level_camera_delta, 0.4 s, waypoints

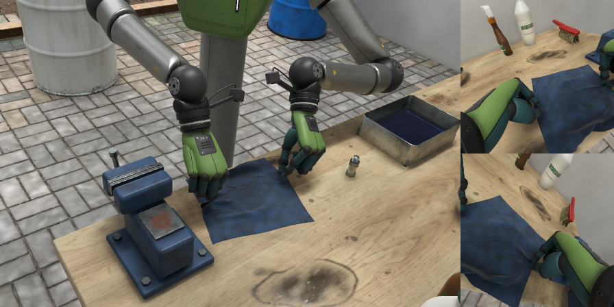R 8 587 611, -5 100 -1, 47 1 -88, 0, tips 14 39 124, 19 51 126, 6 43 72, -10 40 64, -21 40 58. L 171 587 697, -36 91 -20, -48 1 88, 0, tips 15 -38 125, 17 -53 126, 6 -44 74, -10 -40 66, -22 -39 59. Camera 1518, 5 62 79, 100 -9 0

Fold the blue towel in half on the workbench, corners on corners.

R501502499499504500517t501486500i497518501m500500503r500500503l500500501 L500503495501504500526t500520500i498478500m500500499r500500499l500500499
